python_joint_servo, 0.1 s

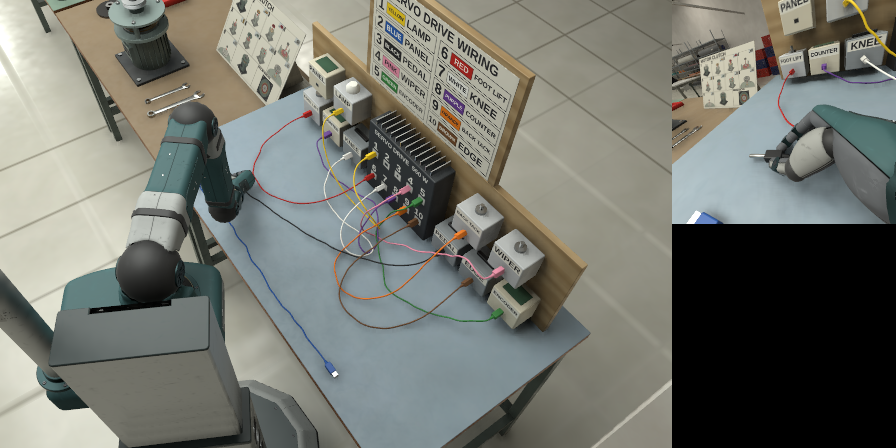R joints 13 78 99 -58 69, 652 -95 815, 70 42 -58, 48 -87 -5, 3, tips 15 33 124, 16 59 125, 7 44 67. Torso joints 766. Base. Camera -542 -261 2158, 59 -7 -80, -12 -99 0
arm.servo_j([0.221, 1.366, 1.727, -1.005, 1.206])
arm.gripper.move(0.003)
arm.move_thumb(0.015, 0.033, 0.124)
arm.move_index(0.016, 0.059, 0.125)
arm.move_middle(0.007, 0.044, 0.067)
torso.move(0.766)
base.move(0.000, 0.000, 0.000)

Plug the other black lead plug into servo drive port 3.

arm.servo_j([0.233, 1.294, 1.792, -0.997, 1.216])
arm.gripper.move(0.000)
arm.move_thumb(0.016, 0.044, 0.121)
arm.move_index(0.018, 0.047, 0.121)
arm.move_middle(0.007, 0.044, 0.064)
